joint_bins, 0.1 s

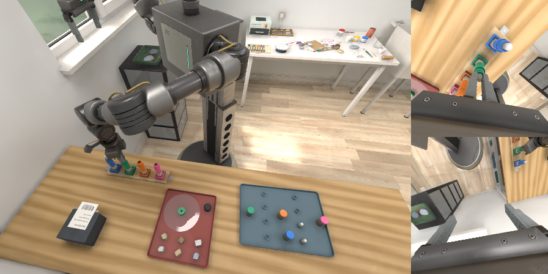R joints 158 25 -121 116 -74 54 -138, 390 -228 1351, 1 -9 -100, 79 61 -5, 110. L joints 92 5 -115 81 -66 5 -37, 543 71 932, 0 0 -100, -40 -92 0, 11. Torso joints 826. Base. Camera 522 675 1646, -39 -50 -78, -78 63 -2

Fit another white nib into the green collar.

128 128 128 128 128 128 128 255 128 128 128 128 128 128 128 65 128 128 128 128
